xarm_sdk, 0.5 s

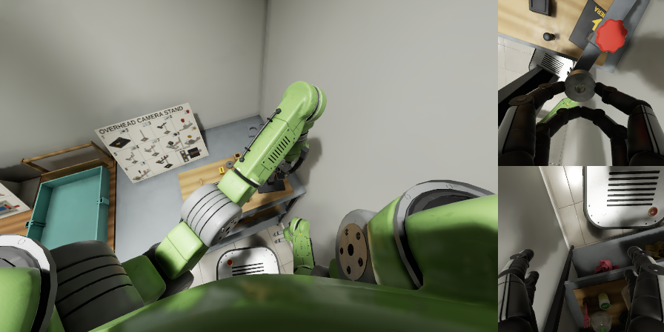R 216 -250 647, 0 0 -100, 0 100 0, 126, tips 18 -74 147, 18 74 147, -18 74 147, -18 -74 147. L 371 -180 1171, -8 -5 -100, 51 -86 0, 35, tips 18 24 146, 18 -27 146, -18 -5 140, -18 5 140. Base. Head -7 59. Camera 100 -11 1663, 51 -7 -85, -13 -99 0
right.set_servo_cartesian([216.5, -249.6, 647.2, 179.9, -0.1, 180.0])
right.set_gripper_position(850)
right.move_thumb(18.4, -73.9, 146.7)
right.move_index(18.4, 73.7, 146.7)
right.move_middle(-18.4, 73.7, 146.7)
right.move_ring(-18.4, -73.7, 146.7)
left.set_servo_cartesian([370.9, -179.6, 1170.8, 179.9, 5.2, 30.8])
left.set_gripper_position(237)
left.move_thumb(17.9, 23.8, 146.1)
left.move_index(18.4, -27.4, 146.4)
left.move_middle(-18.4, -4.6, 139.8)
left.move_ring(-18.4, 4.8, 139.7)
base.move(0.0, 0.0, 0.0)
head.move(-7.3, 58.7)

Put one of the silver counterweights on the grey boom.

right.set_servo_cartesian([216.3, -249.5, 647.3, 179.9, -0.1, 180.0])
right.move_thumb(18.4, -73.8, 146.7)
right.move_index(18.4, 73.6, 146.7)
right.move_middle(-18.4, 73.6, 146.7)
right.move_ring(-18.4, -73.6, 146.7)
left.set_servo_cartesian([370.9, -177.5, 1163.7, 178.6, 4.3, 30.7])
left.set_gripper_position(139)
left.move_thumb(18.1, -14.6, 125.3)
left.move_index(18.4, 25.7, 113.4)
left.move_middle(-18.4, 24.1, 119.9)
left.move_ring(-18.4, -24.2, 119.2)
base.move(0.1, -0.2, 0.0)
